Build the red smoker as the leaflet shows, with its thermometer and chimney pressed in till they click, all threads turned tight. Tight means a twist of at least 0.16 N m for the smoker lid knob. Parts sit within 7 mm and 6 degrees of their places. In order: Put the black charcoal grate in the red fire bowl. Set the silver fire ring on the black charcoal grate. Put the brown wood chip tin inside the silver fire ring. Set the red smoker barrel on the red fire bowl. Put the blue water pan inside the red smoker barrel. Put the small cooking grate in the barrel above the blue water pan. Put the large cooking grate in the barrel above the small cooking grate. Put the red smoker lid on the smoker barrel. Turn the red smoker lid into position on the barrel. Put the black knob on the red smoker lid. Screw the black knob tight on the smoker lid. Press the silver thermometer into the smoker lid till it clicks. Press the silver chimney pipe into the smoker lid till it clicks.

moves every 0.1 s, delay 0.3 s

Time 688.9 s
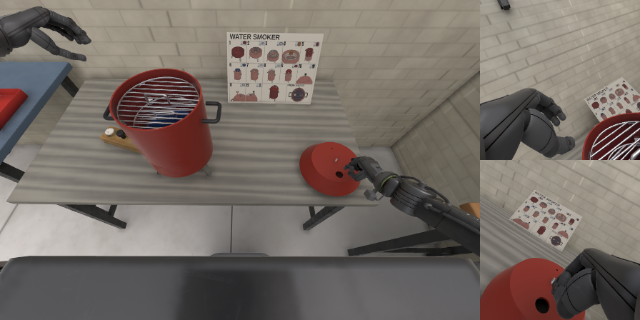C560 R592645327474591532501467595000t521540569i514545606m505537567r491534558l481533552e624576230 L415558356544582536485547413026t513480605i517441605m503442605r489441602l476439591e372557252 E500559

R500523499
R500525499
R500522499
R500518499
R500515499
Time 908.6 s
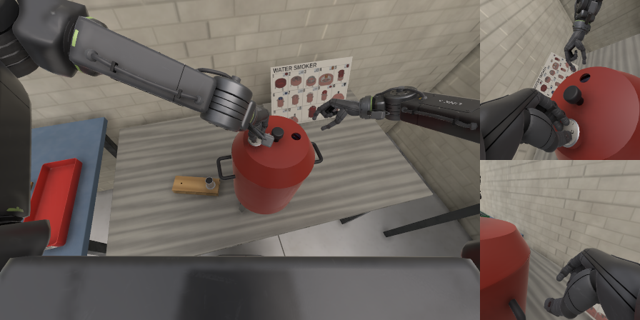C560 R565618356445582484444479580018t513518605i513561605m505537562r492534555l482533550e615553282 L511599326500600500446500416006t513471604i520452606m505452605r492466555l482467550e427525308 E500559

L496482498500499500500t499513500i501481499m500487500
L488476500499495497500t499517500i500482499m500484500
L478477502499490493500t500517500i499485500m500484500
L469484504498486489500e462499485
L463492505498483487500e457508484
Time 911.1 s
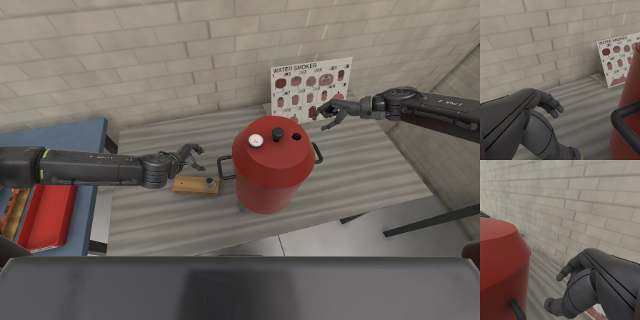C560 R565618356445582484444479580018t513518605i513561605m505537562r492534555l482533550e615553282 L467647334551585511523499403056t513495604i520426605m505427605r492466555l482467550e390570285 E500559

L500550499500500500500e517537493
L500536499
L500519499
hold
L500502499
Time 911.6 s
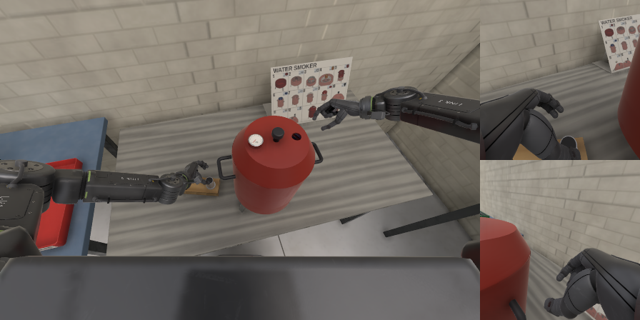C560 R565619356445582484444479580018t513518605i513561605m505537562r492534555l482533550e615553282 L467670334552585512523500403056t513495604i520426605m505427605r492466555l482467550e397584284 E500559

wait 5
L500499500
hold
hold
hold
L500506500
L500513500
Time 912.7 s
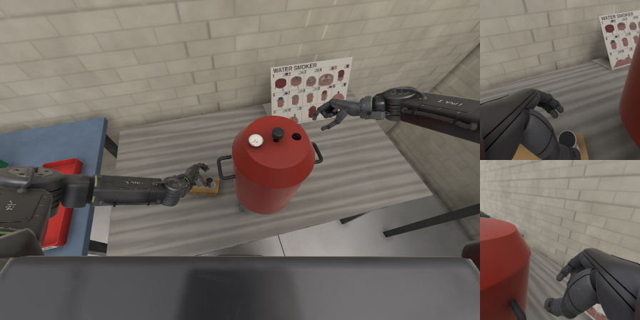C560 R565619356445582484444479580018t513518605i513561605m505537562r492534555l482533550e615553282 L467674334551585512523500403056t513495604i520426605m505427605r492466555l482467550e398588283 E500559

L500521500
L500525500e511522490
L500525500e511524487
L499522499e510523486
L499517499
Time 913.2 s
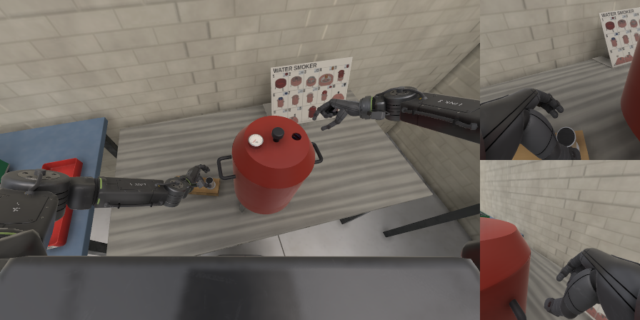C560 R565619356445582484444479580018t513518605i513561605m505537562r492534555l482533550e615553282 L468678334552585512523500403056t513495604i520426605m505427605r492466555l482467550e400590283 E500559

L499513499501499500500
L499508499
hold
hold
hold
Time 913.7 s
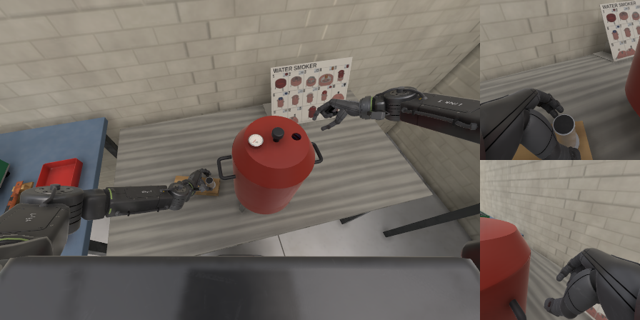C560 R565619356445582484444479580018t513518605i513561605m505537562r492534555l482533550e615553282 L468687335552585512523500403056t513495604i520426605m505427605r492466555l482467550e404599277 E500559

Lt500496500i500504500m500503500
Lt500494500i500506500m500505500
Li500506500m500505500
Lt500495500i500506500m500505500
Lt500496500i500505500m500505500
Lt500496500i500505500m500505500
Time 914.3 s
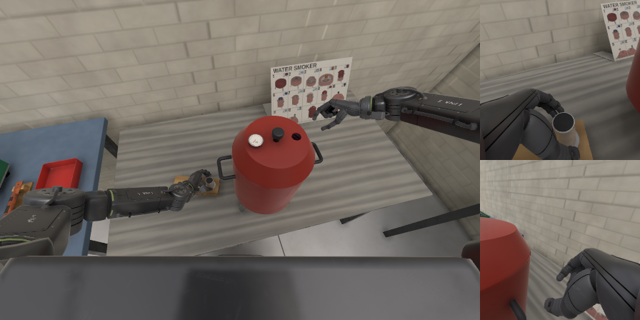C560 R565619356445582484444479580018t513518605i513561605m505537562r492534555l482533550e615553282 L468687334551585513523500403048t513491604i520431605m505430605r492466555l482467550e404599277 E500559

Lt500496500i500505500m500505500
Lt500496500i500504500m500505500
Lt500496500i500504500m500505500
Lt500496500i500504500m500505500
Lt500496500i500504500m500505500
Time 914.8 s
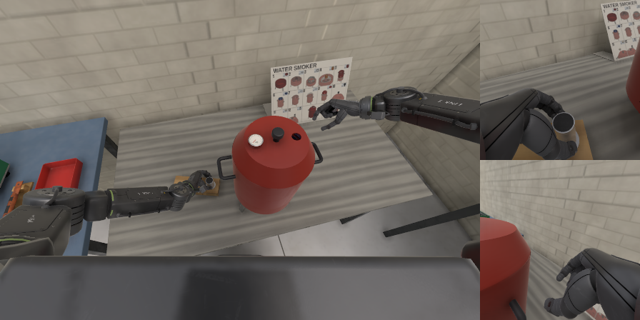C560 R565619356445582484444479580018t513518605i513561605m505537562r492534555l482533550e615553282 L467687334551585513523500403034t513485604i520439605m505438605r492466555l482467550e404599277 E500559

Lt500499500i500499500m500501500
Lt500489498i499503499m500505498r500500499l500500499
Lt501479494i499508498m500509496r500500497l501500498
Lt502473491i499513497m500513495
Ll501500498
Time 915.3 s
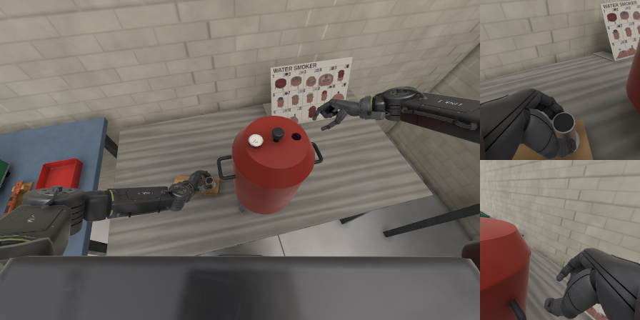C560 R565619356445582484444479580018t513518605i513561605m505537562r492534555l482533550e615554282 L467687334551585513523500403029t513483605i520442605m505442606r492466555l482467550e404599277 E500559

Lt502474491i498513496m499514494r500500498l501500498
Lr500500498
Lt502478493i498511497m499513495r500500498l500500498
Lt501482495i499509498m500510497r500500498l500500498
Lr500500498
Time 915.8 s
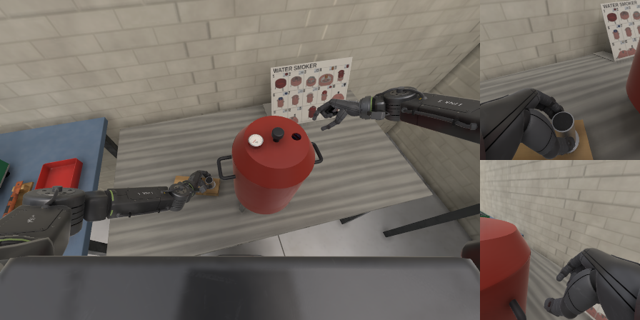C560 R565619356445582484444479580018t513518605i513561605m505537562r492534555l482533550e615553282 L467687334551585513523500403025t513480604i520443605m506442605r492466552l483467547e404599277 E500559

Lr500500498l500500498
Lr500499498
L500496499
L500490499
L500480500
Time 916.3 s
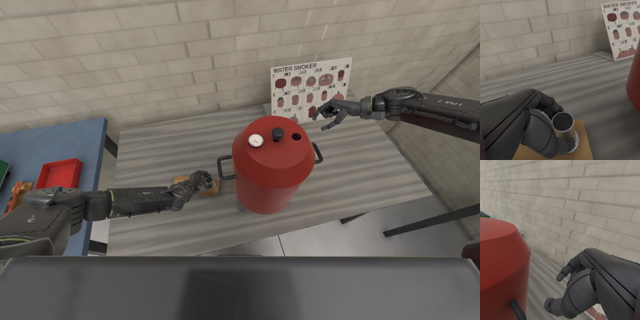C560 R565619356445582484444479580018t513518605i513561605m505537562r492534555l482533550e615554282 L467687334551585513523500403026t513481604i520443605m505442605r492466549l482467544e404599277 E500559

L501469500
L503457503500502500500e484473511
L508447509500505500500t501479494i499511497m499512496r499499499l500499500e485467517
L513440514500507500500t502476493i499512497m499513495e488462522
L517436518500508500500t502474491i498513496m500514494e491460523
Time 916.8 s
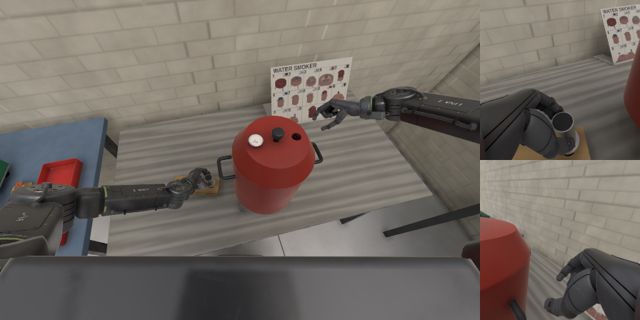C560 R565619356445582484444479580018t513518605i513561605m505537562r492534555l482533550e615553282 L468680335551585513524500403026t513481604i520443605m505442606r492466548l482467544e401596278 E500559

L518434519500509500500r500499499l500499499e494457524
L518433520500509500500e497455524
L519433520500509499500e500452524
L519433520500509499500
L519433520500509500500
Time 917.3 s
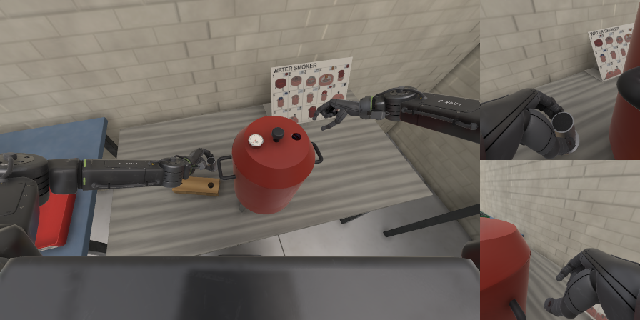C560 R565619356445582484444479580018t513518605i513561605m505537562r492534555l482533550e615553282 L474655341552585508514501401025t513481604i520443605m506443605r491464547l482466543e396581286 E500559

L519433520500509500500
L519433520500509500500e511445518
Re499502502 L519433520500509500500e515443517
L520433519500509500500e520440515
L520433519500509500500e523438511
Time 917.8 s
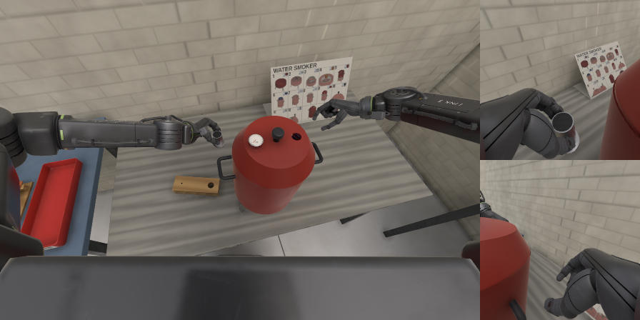C560 R565619356445582484444479580018t513518605i513561605m505537562r492534555l482533550e615553282 L482627350553585501501501400025t513481604i520443605m506443605r491464547l482465543e397560295 E500559

L522434517500509500500
L525434516500509500500e527446505
L529435512500510499500e527457504
L535438506500511499500
L542444498500512499500
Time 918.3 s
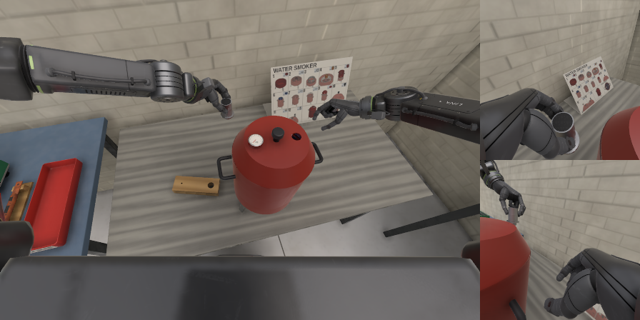C560 R565618356445582484444479580018t513518605i513561605m505537562r492534555l482533550e615554281 L492596359552585493486500401025t513481604i520443605m506443605r491464547l482465543e407531300 E500559

L549454488500513500500
L554468477500513500500e531489510
L556485467500512500500e534490510
L555500460500510499500e536488508
L552513455500509499500
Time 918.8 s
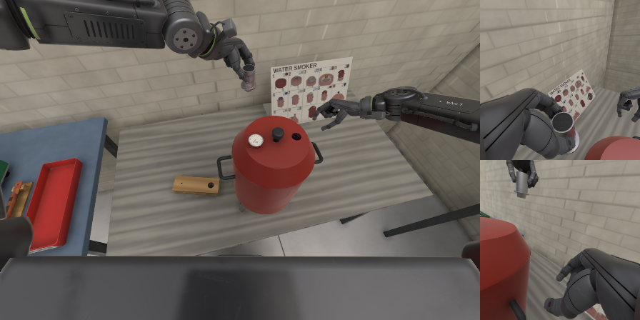C560 R565618356445582484444479580018t513518605i513561605m505537562r492534555l482533550e615554281 L508576359550585485471500404025t513481604i520443605m506443605r491464547l482465543e416522302 E500559

L546521454500507499500
L541527455500506499500t502477493i499511497m499512496
L533526461t501480494i499509497m499511496
L525522469500503500500t501481495i499508498m499510497
L515514479500502500500m499510496
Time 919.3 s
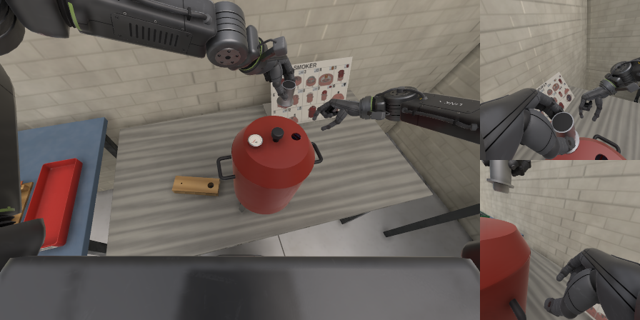C560 R565619356445582484444479580018t513518605i513561605m505537562r492534555l482533550e615554281 L531580341548585478458501409025t513481604i520443605m506443605r491464547l482465543e433517306 E500559

L507507488
hold
hold
hold
hold
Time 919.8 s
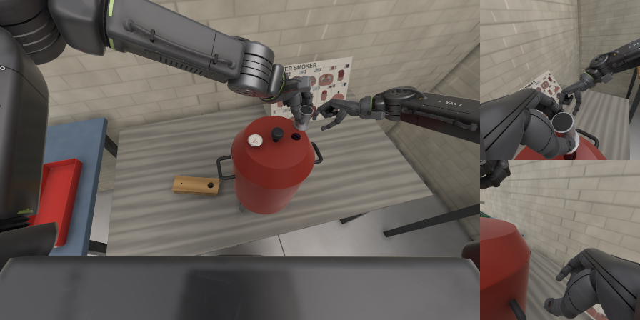C560 R565619356445582484444479580018t513518605i513561605m505537562r492534555l482533550e615554281 L539586332547585477455500411026t513481604i520443605m504443605r491464547l482465543e438521308 E500559

hold
hold
L498500498
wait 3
L498506496501500501500
L497512495502500502500
L497517495
L498518497
L498513498
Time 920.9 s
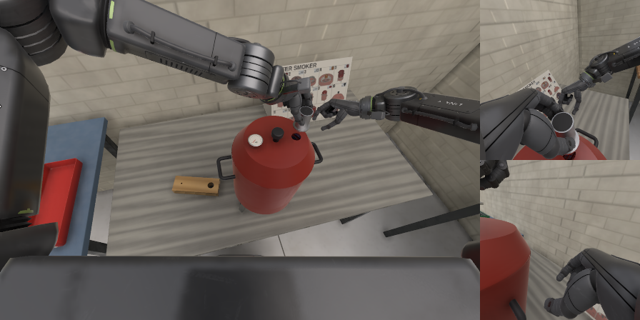C560 R565619356445582484444479580018t513518605i513561605m505537562r492534555l482533550e615554281 L538586332547585477455501411026t513481604i520443605m504443605r491464547l482465543e438521309 E500559

L498507499
hold
hold
hold
hold
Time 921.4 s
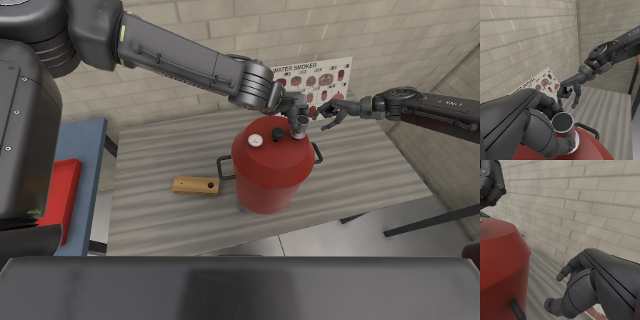C560 R565619356445582484444479580018t513518605i513561605m505537562r492534555l482533550e615554281 L538593331546586478455501411026t513481604i520443605m504443605r491464547l482465543e438527310 E500559

L499501499
L499503499
L499504498
L499505498
L499505498t500481495i499509498m501510497e504501501
L499505499e504501501
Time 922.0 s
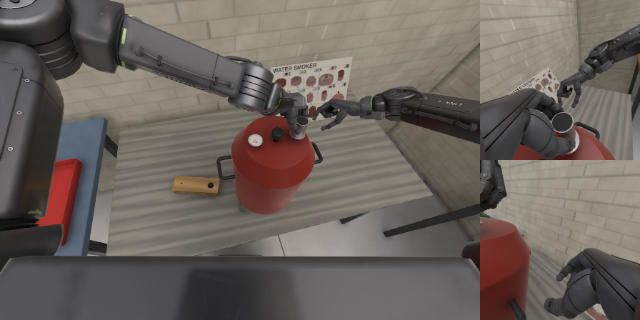C560 R565619356445582484444479580018t513518605i513561605m505537562r492534555l482533550e615554281 L538594331546586478455501411026t513481604i520443605m504443605r491464547l482465543e438527311 E500559

Le503499500
Lt501479494i499510497m499512496
Lt501481495i499509497m499511496
Lt502481495
hold
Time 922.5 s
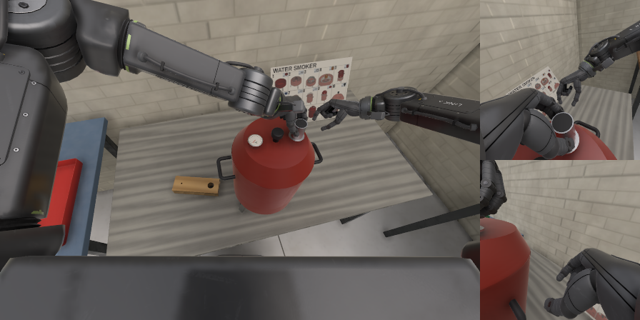C560 R565619356445582484444479580018t513518605i513561605m505537562r492534555l482533550e615554281 L538596331546586478455501411025t512481604i520443605m505442606r491464547l482465543e438528311 E500559

hold
L499501498t503472490i498513496m500514494
L499503498t504468487i498515495m500517492
L499505498t505467487i498516495m500518493
L498505498
L498506498m498519492
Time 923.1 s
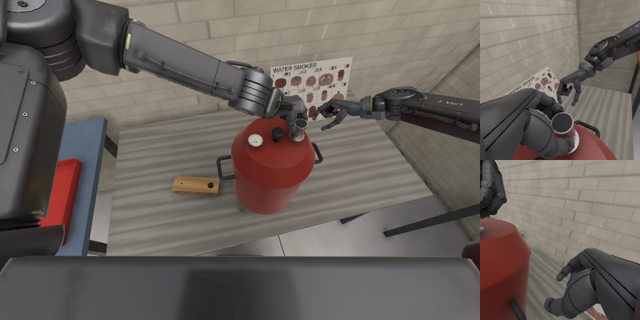C560 R565618356445582484444479580018t513518605i513561605m505537562r492534555l482533550e615554281 L538596331546586478455501411025t512481604i520443605m505442606r491464547l482465543e438528311 E500559

L498507498t504464484i496519493m498521490
L499508498t505461481i496522492m498523489
L499510498t505458477i496524490m499524488
L499511498
Lt504457476i495523491m495523489
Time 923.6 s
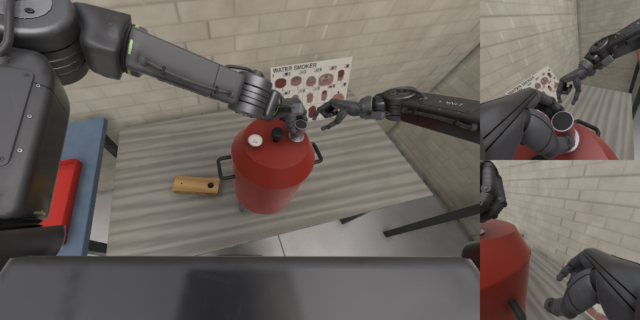C560 R565618356445582484444479580018t513518605i513561605m505537562r492534555l482533550e615554282 L538597332546586479455502411024t514479604i521443605m506442605r491464547l482465543e438530312 E500559

Lt504458477
hold
hold
L498507499
L498506499
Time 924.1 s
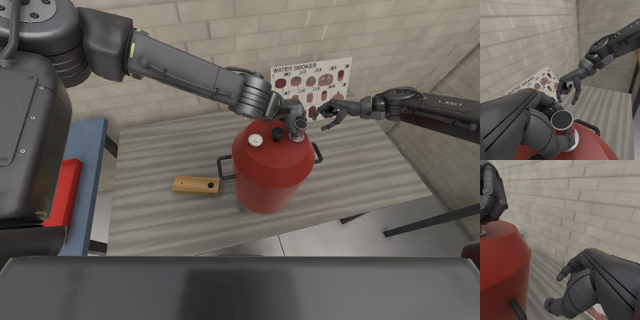C560 R565618356445582484444479580018t513518605i513561605m505537562r492534555l482533550e615554282 L538598332546586479455502411023t514478604i520442605m502442605r491464547l482465543e438531313 E500559

L499504499
L498502499
L498500499
L498499498
L498497498
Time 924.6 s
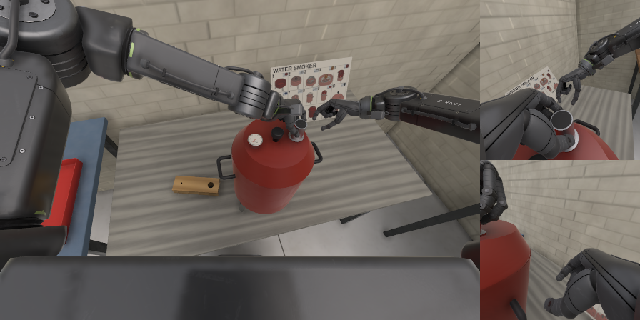C560 R565619357445582484444479580018t513518605i513561605m505537562r492534555l482533550e615554282 L538598332546586478455502411023t514478604i519442605m501443605r491464547l482465543e438531312 E500559

L498496498
hold
hold
hold
L499499498
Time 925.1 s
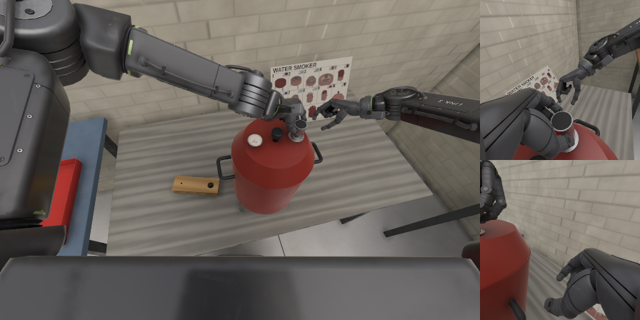C560 R565619356445582484444479580018t513518605i513561605m505537562r492534555l482533550e614554281 L538597331546586478455501411023t513478604i519442605m500443605r491464547l482465543e438530311 E500559

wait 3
Lt505461481i499522492
Lt502481494i500510497m502510496
Lt500501500i499500500m500500501
Li499498500m500499500
Lt500501500i499498500m499498500
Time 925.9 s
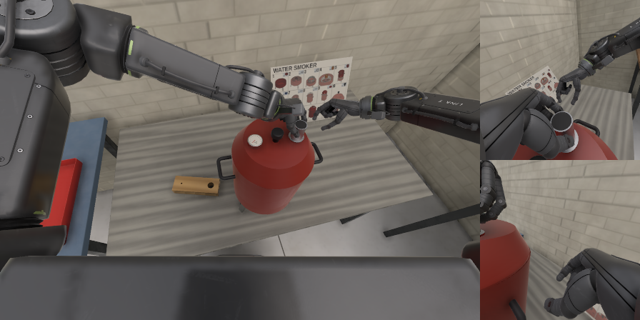C560 R565618356445582484444479580018t513518605i513561605m505537562r492534555l482533550e615554281 L538597331546586478455501411023t513479604i520443605m500443605r491464547l482465543e438530311 E500559

Lt500501499i499498500m499498499
Lt500503500i499497500m499497500
Lt500505500i500496500m502495500r500501503l500500502
Rt500499500i500501500 Lt500503501i501497500m503497500l500501502
R505499499500502500500t500493500i500507500 L498493499t500506501i501493500m503493500r500502506l501502505
R514499498500505500500t500488500i500512500 L498482499t500501500i501498500m503498500r500501503l500501503
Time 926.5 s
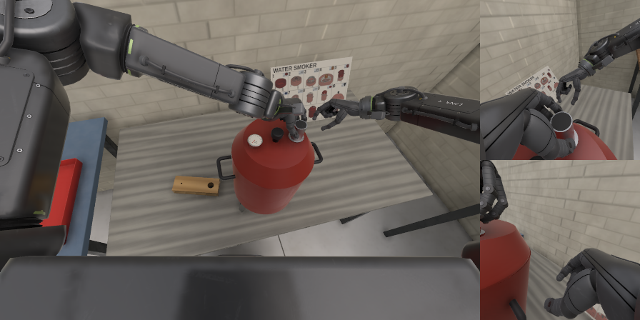C560 R565618356445582484444479580018t513518605i513561605m505537562r492534555l482533550e615554281 L538597331546586478455501411032t513483604i518438606m499439605r491464547l482465543e438530312 E500559

R530499497500509500500t500484500i500516500 L489472501t500505500i501494500m503494500l500500502
R545499496500514500500t500486500i500513500 L477466504501501500500t500510500i500491500m502490500r500500502l500500501
R557499496500518499500 L460471508502502499500t500514500i500486500m501486500l501500501e468472483
R563499495500520499500i500503500 L445480511503503498500i500491500m501491500l501500501e457478480
R563499495500520499500 L435489514503503497500r500500502l500500501e452482477
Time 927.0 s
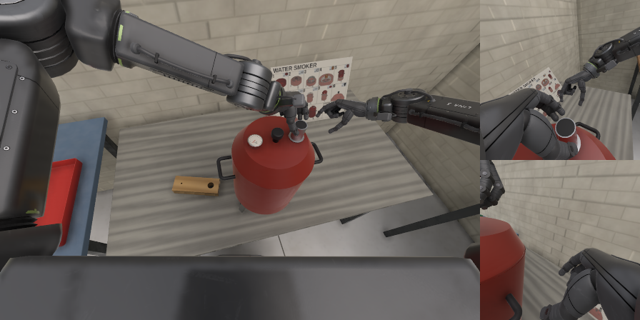C560 R571619356444582487450479584039t513504605i513575606m505537562r492534555l482533550e616554279 L536591331546586478455501411046t513489605i520431606m504431606r492466552l481467547e437526310 E500559

R561499496500519500500 L430493515502503497500l500500501e450488475
R552500497500516500500 L429495515502503497500l500500501e447499474
R540500497500512500500 L430495515503503497500e439522475
R524499498500508499500 L430495515503503497500l501500501e436541474
L429495515503503498500
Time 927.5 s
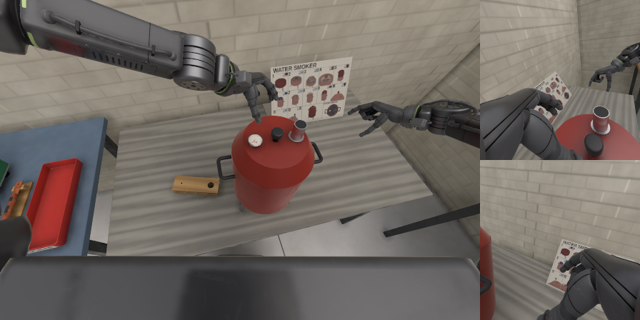C560 R600619355443582504477479595048t513498605i513580605m505537562r492534555l482533550e623554267 L510583338548585480451506413069t513502605i520420606m505420606r492466555l482467549e414517300 E500559

L428496515503504498500
L429495514503504498500
L429495514503504497500
L430495514503503497500
L430495515503503497500e480521475
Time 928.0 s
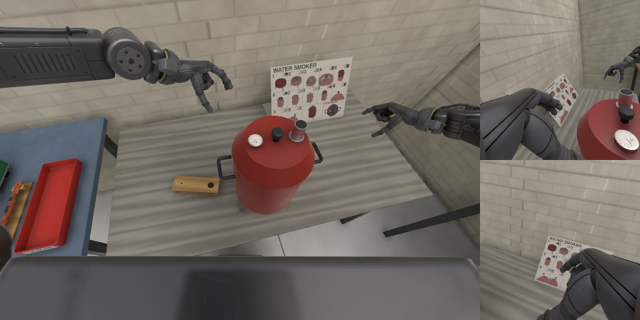C560 R606618355444582508483479596048t513498605i513580605m505537562r492534555l482533550e624554265 L484581345550584481449512415070t513502605i520420606m505420606r492466555l482467550e394531290 E500559

R500499499 L430495515503503498500
L432495515503504498500
L436495514503503498500
L446495512503503498500
L459496508
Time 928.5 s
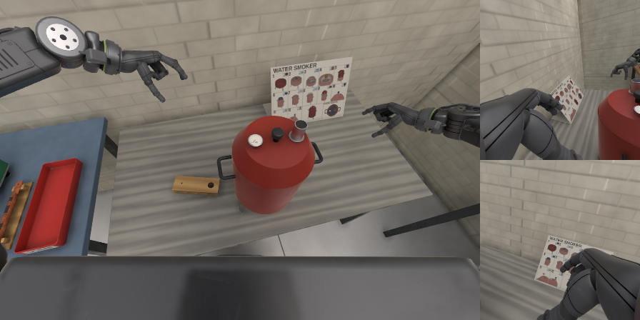C560 R606619355444582508483479596048t513498605i513580605m505537562r492534555l482533550e624554265 L455580352553583482446517418070t513502605i520420606m505420606r492466555l482467550e382544277 E500559

L474498504501501499500
hold
L496499500
hold
hold
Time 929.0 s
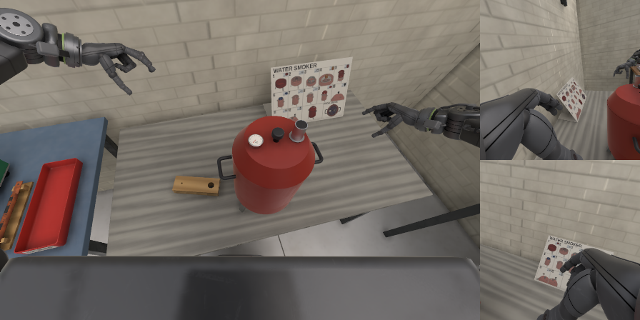C560 R606619355444582508483479596048t513498605i513580605m505537562r492534555l482533550e624554265 L436578356555582483444521420070t513502605i520420606m505420606r492466555l482467550e380547274 E500559

hold
hold
hold
hold
hold
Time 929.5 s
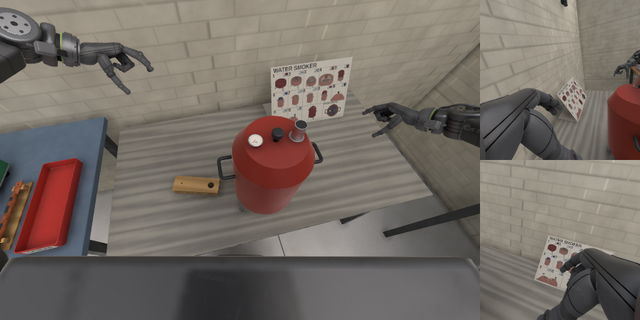C560 R606619355444582508483479596048t513498605i513580605m505537562r492534555l482533550e624554265 L436578357554582483444521420070t513502605i520420606m505420606r492466555l482467550e380547274 E500559

hold
hold
hold
hold
hold
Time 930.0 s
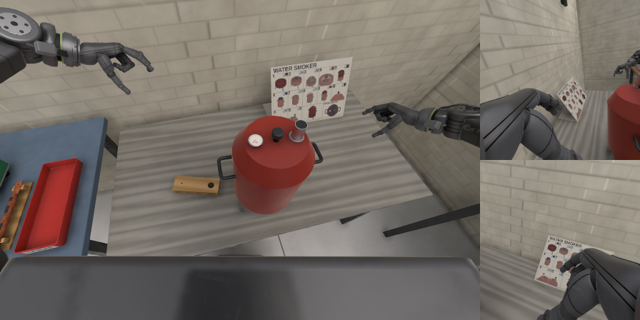C560 R606619355444582508483479596048t513498605i513580605m505537562r492534555l482533550e624554265 L436578357554582483444521420070t513502605i520420606m505420606r492466555l482467550e380547274 E500559

done
